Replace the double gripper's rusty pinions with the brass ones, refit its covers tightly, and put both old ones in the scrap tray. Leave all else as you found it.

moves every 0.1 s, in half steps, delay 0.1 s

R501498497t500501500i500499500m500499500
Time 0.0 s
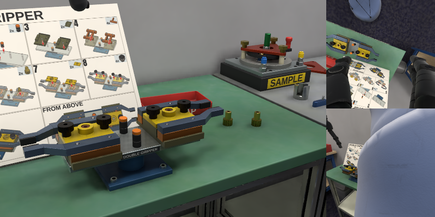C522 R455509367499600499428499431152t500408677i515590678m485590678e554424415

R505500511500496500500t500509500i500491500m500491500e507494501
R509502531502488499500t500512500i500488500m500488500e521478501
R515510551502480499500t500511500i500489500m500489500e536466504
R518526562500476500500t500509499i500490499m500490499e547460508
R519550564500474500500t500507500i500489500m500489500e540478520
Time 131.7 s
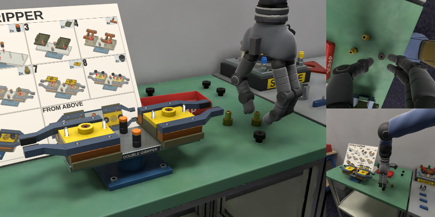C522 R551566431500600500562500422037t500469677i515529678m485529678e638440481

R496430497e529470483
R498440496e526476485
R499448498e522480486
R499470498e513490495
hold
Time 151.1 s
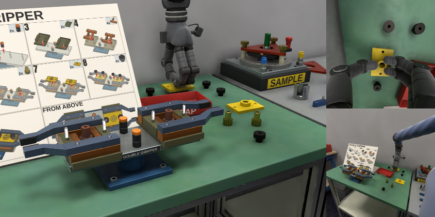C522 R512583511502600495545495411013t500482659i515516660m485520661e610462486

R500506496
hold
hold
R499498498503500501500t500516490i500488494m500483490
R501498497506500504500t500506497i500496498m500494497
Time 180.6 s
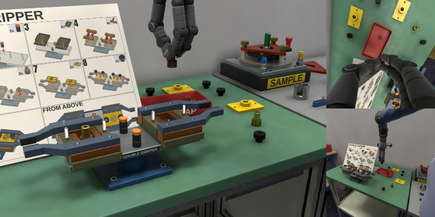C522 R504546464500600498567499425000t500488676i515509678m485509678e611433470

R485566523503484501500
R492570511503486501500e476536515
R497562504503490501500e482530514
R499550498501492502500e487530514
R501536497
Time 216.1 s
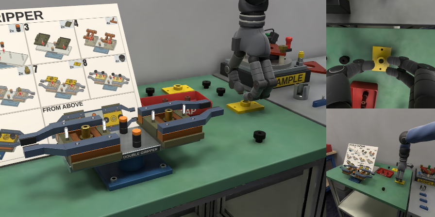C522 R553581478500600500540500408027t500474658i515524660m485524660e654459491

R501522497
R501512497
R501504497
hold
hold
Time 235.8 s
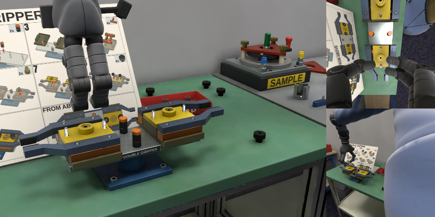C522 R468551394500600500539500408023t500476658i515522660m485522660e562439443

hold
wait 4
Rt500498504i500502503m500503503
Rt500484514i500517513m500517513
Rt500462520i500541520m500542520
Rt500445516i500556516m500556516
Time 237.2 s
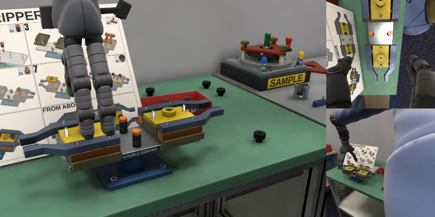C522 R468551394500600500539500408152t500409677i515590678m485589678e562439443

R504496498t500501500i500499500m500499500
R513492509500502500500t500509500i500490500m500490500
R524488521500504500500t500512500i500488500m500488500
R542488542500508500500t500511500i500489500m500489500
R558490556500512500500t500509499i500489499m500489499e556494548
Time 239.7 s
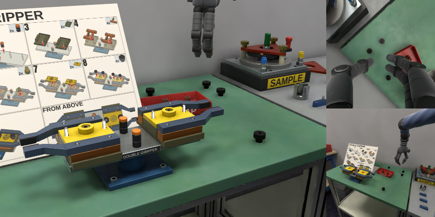C522 R531557510500600499472499404032t500471675i515525676m485525676e634447484

R516558544503512501500
R511556526503508501500
R505546509e497542520
R500538500m500501500
R499520498i500501500
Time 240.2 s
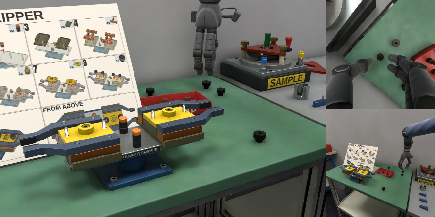C522 R533572517500600500466500406039t500468677i515530678m485531678e635457489

hold
hold
hold
hold
hold
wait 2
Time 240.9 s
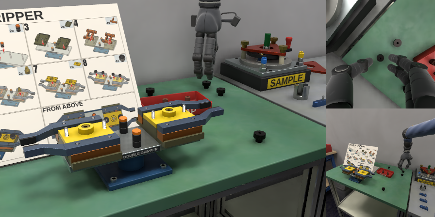C522 R533573517500600500466500406040t500468677i515530678m485531678e635458489

hold
R500512500500502500500t500505500i500494500m500495500
R499526503
R501534502t500505500m500495500
R502530499t500505500i500494500m500495500
R501522497t500505500i500494500m500495500
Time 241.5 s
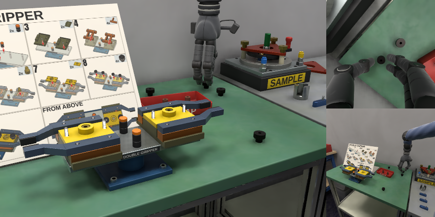C522 R533580518500600500465500406028t500474677i515524678m485525678e634462491

R499512498t500505500i500494500m500495500
R501506497t500505500i500494500m500495500
Rt500505500i500494500m500495500
Rt500505500i500494500m500495500
Rt500499500i500499500m500495500
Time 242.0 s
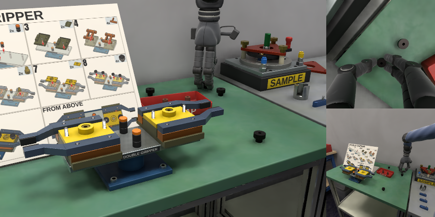C522 R533582518500600500465500406016t500480677i515517679m485519678e634463492

Rt500501500i500497499m500499500
Rt500505498i500495498m500497499
Rt500507498
R499492498t500505498i500496499m500498499
R498486496
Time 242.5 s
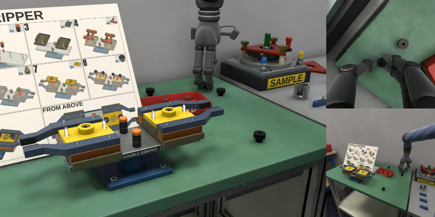C522 R533582518500600500465500406014t500480677i515516679m485517678e634463492

R498478496
R501470497e497486495
R500454496502498499500e497476490
R497436490500496500500i500495498m500497499e498470487
R490418476500492500500
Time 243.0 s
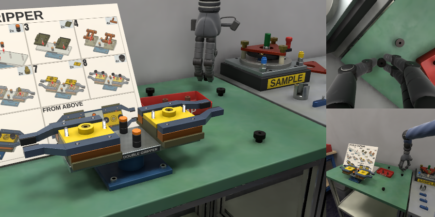C522 R533572517500600500467500406014t500480677i515517679m485518678e635457489

R483408462500488500500
R472412436499484498500t500505498
R461424414499482498500m500496498e470456473
R453444398500482500500e462462474
R451462390500484500500e460474478
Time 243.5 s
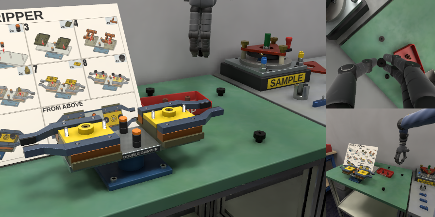C522 R524552499500600500481500402014t500480676i515516679m485517678e630445482

R449474387499484498500e452482480
R448484385499482498500e447486480
R445492384498482501500e443490482
R447498383498482501500e441492481
R446498386498482501500e437494478
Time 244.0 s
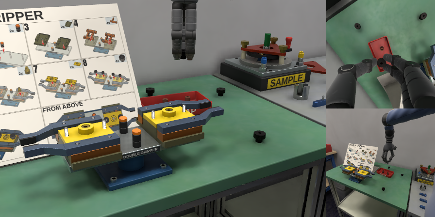C522 R511548472500600501495501400014t500480676i515516679m485517678e619440477

R444496385498482501500e434496476
R442498386498484501500e429496471
R441498389498484501500
R439496390498482501500
R437498391498482501500e421500460
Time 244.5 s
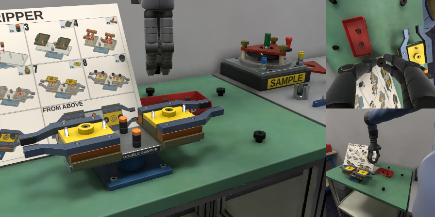C522 R494548439500600501513501401014t500480676i515516679m485517678e596437467

R433498391498482501500e417498452
R432498393498482501500e417500448
R430498394498482501500e417502443
R430498399500484500500e418506441
R434500406501484502500e425506442
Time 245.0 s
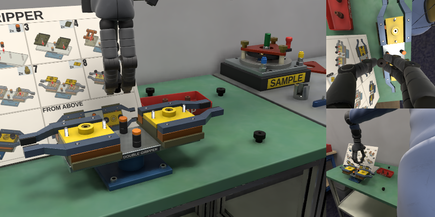C522 R475549411501600500529500404014t500480676i515516679m485517678e573436450

R439502416499486503500e433508444
R448504428498488501500
R458508440498492501500
R471514456
R480518470
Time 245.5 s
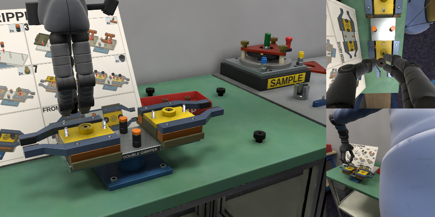C522 R462551393501600500538500408014t500480676i515516679m485517678e558438438

R489512483501500502500
hold
hold
hold
hold
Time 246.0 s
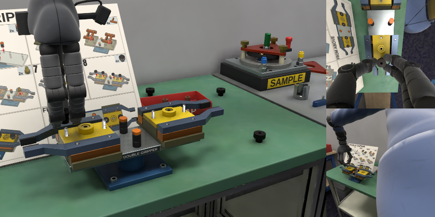C522 R460553391500600500538500408014t500480676i515516679m485517678e556439437

hold
hold
R501500497
hold
R501498497
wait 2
R501498497
R503502496
R503504496
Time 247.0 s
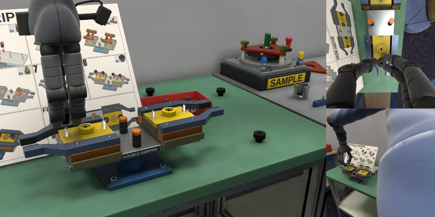C522 R460553391500600500538500408014t500480676i515516679m485517678e557439437

R501508497
R501508497
R501510497
R501510497
R501510497
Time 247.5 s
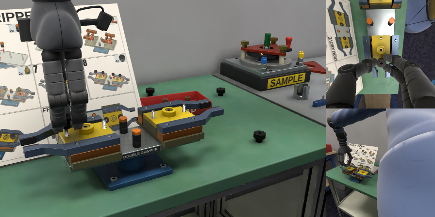C522 R461556391500600500538500408014t500480676i515516679m485517678e556441438

R500506496
Rt500504499m500498499
hold
R501498497
Ri500497499m500498500
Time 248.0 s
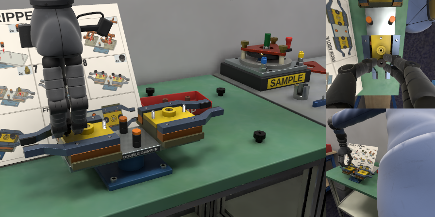C522 R461557391500600500538500408014t500480677i515516678m485518678e555442438

R501498497500514500500
R501498497500548500500e496516509
R501498497500572500500i500496499m500497499e494518510
R501498497500580500500t500505499e497502499
R503498496500566500500t500506498i500496498
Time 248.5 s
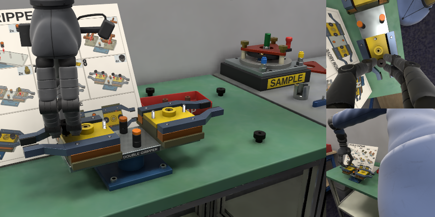C522 R461558391500600500501500400014t500480677i515516678m485518678e555443440

R503496496502532499500
R501498497502508499500
R501498497500500500500i500497499m500496499
hold
Rt500503499i500498499m500498499
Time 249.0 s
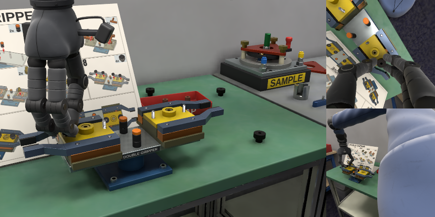C522 R461558391500600500479500402014t500480677i515515678m485518678e555444440

Rt500501500i500499500m500499500
Rt500498500i500501500m500501500
Rt500497500i500503500m500503500
Rt500496500i500504500m500504500
Rt500493500i500510500m500508500
Rt500490500i500514500m500512500
Rm500510500
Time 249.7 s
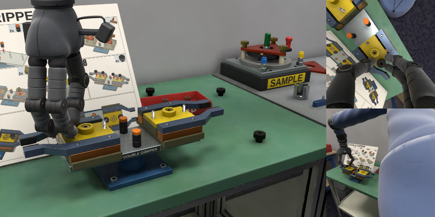C522 R461558391500600500479500402030t500472677i515524678m485526678e555444440

Rm500506500
hold
hold
hold
R499496498494484501500e506500508
R497494499478450500500
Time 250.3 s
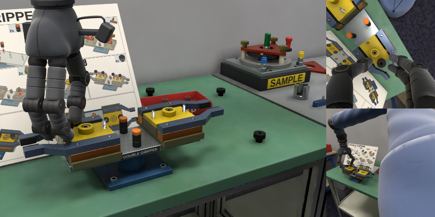C522 R461557391500600498483498401042t500467677i515532678m485532678e556444440

R496490502468424498500
R495492503469416496500e498504501
R493492499477416494500e479482459
R493490495488414495500e464462422
R495490491496414497500e462452400
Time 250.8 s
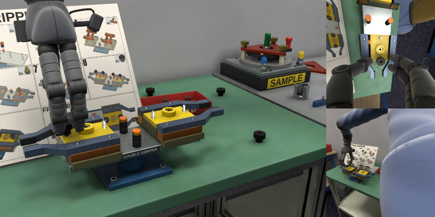C522 R460555391514597480555476420042t500467677i515532678m485532678e554440435

R496492493500412500500e464452390
R498496496500412500500e469454386
R501498497500412500500
R500498491500426500500
R502498474501460502500e484494456
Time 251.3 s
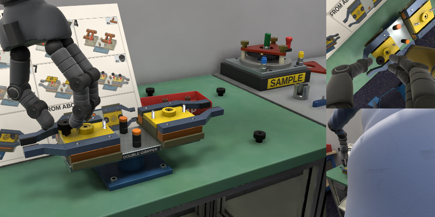C522 R460555391524597494594475478042t500467677i515532678m485532678e548429411

R513498460501490502500e493510504
R541498457e509502527
R552498466
R540500495500500500500
R514502518
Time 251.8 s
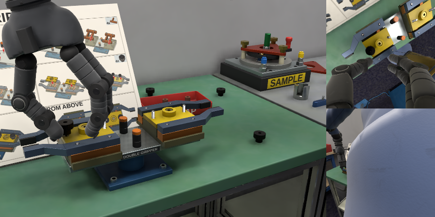C522 R468555383523597497596476488042t500467677i515532678m485532678e550426411

R485502523
R473500523
R480498531t500497500
R494500537
R510500537
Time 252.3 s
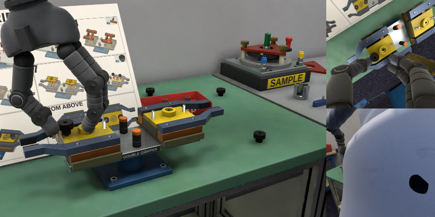C522 R463556389524597497596476488045t500464677i515532678m485532678e549428411

R523498531
R533496521t500505499
R534496514t500507499
R523494519t500508499
R495492516t500508499
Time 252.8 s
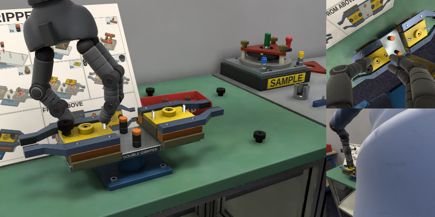C522 R470555397523597497596476488042t500467676i515532678m485532678e554425417

R456496498t500502500
R439500468t500499500
R457500437
R494498422
R534496435t500499500
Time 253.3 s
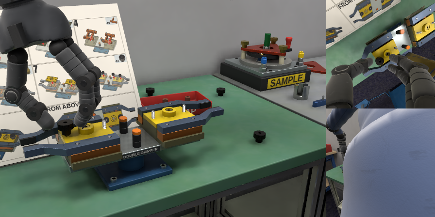C522 R460555389524597497596475488041t500468676i515532678m485532678e547429409

R552496462
R539500498
R513504520
R485502523
R474500520
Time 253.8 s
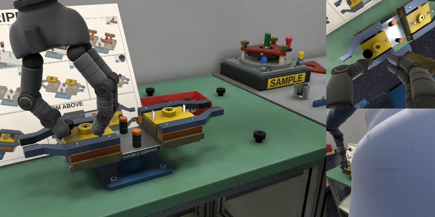C522 R466555385524597496596476488040t500469676i515532678m485532678e550428412

R480498531t500497501
R495498539
R511498539e506496508
R523498531
R534498518
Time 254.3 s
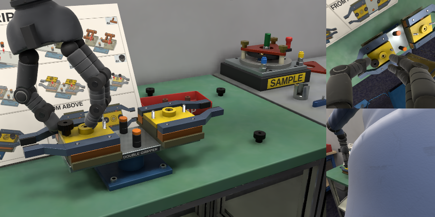C522 R464556393524597496596476488047t500462677i515532678m485532678e550428412

R534496514t500506499
R523494519t500508499
R496492518t500508499
R457496499t500502500
R439500468t500499500
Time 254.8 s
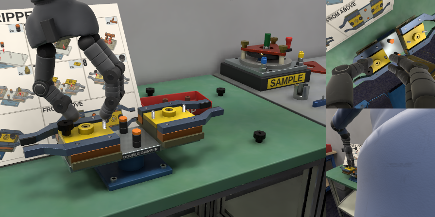C522 R468555398523597496596476488040t500469677i515532678m485532678e554426417

R457500437
R494498422
R536496434
R554496461
R538500499
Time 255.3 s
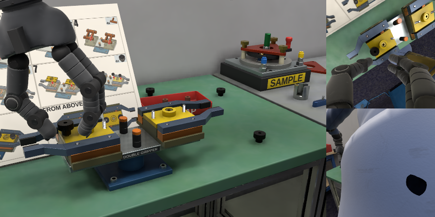C522 R466555382524597497596476488042t500467677i515532678m485532678e549427410

R513504520
R485502523
R475500522
R480498531
R495498539t500498500
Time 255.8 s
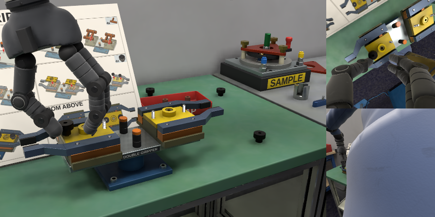C522 R464556387524597496596476488043t500466677i515532678m485532678e548428411

R511498539
R523498531
R532496519t500505500
R534496514t500506499
R523494519t500508499
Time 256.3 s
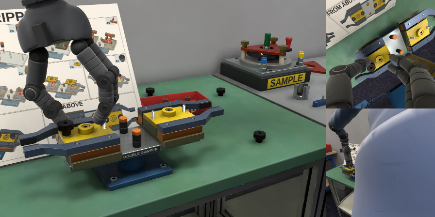C522 R469555395523597497596476487046t500463677i515532678m485532678e553427417

R509492522t500507499e504496498
Rt500502500
R498498501t500499500
Rt500498500
Rt500498500
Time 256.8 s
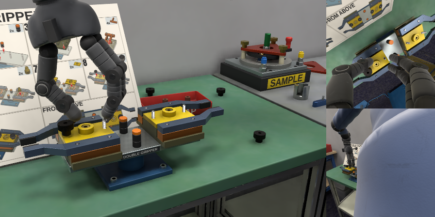C522 R469555398524597497596476488041t500468677i515532678m485532678e554426417

R490498494
R460498482
R442498465502500499500
R457500437
R492498423
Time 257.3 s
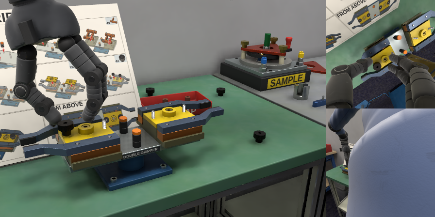C522 R460555391525597497596475488042t500467677i515532678m485532678e547429408

R533496434
R553496459
R541500497
R513504520
R485502523
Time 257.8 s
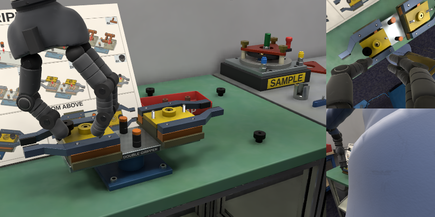C522 R468555384524597497596476488042t500467676i515532678m485532678e550427412

R475500522
R479498533
R493498539t500498501
R510500537t500501500
R524498530
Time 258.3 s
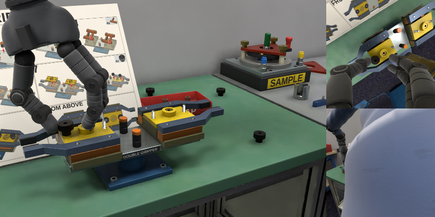C522 R464556392524597497596476488046t500463677i515532678m485532678e549428412

R534498518t500505499
R534496514t500507499
R522494520t500508499
R496492518t500507499
R456496498t500501500
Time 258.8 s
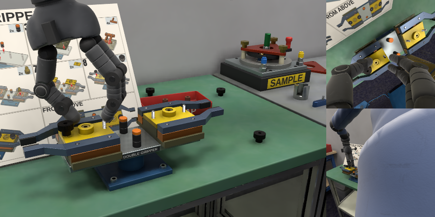C522 R470555397524597497596476487041t500468677i515532678m485532678e554426417

R439498468t500498500e451520444
R457500437e462514448
R494498422
R536496434
R552496462
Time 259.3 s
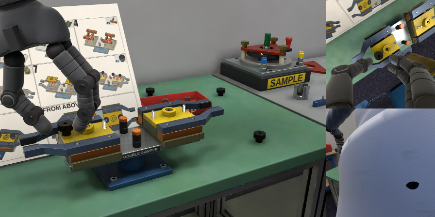C522 R463555384525597498596475487042t500467677i515532678m485532678e547428408

R539500498
R513504520
R485502523
R475500522
R481498532
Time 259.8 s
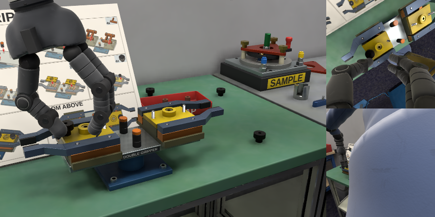C522 R465555386524597497596476488042t500467676i515532678m485532678e549428411

R495498539
R510500537
R523498531
R532498519t500505500
R534496514t500506499
